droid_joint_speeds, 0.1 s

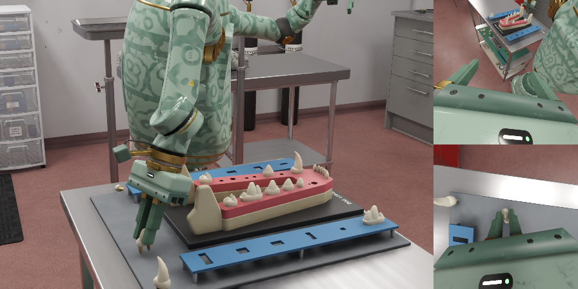R joints 3 127 -90 96 -37 21 68, 19 -736 45, -26 -26 -93, -73 69 1, 14. L joints 77 38 -27 102 -99 118 -77, 433 132 341, -18 -82 -54, -96 26 -8, 110. Torso joints 289. Base. Camera 183 -1660 531, -4 95 -32, 100 4 1

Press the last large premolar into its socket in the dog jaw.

[0.43, 0.37, -0.02, 0.30, -0.31, 0.28, -0.85, 1.00, 0.01, -0.01, -0.01, 0.00, -0.01, 0.00, 0.01, 0.00, 0.000, 0.000, 0.000, 0.00]
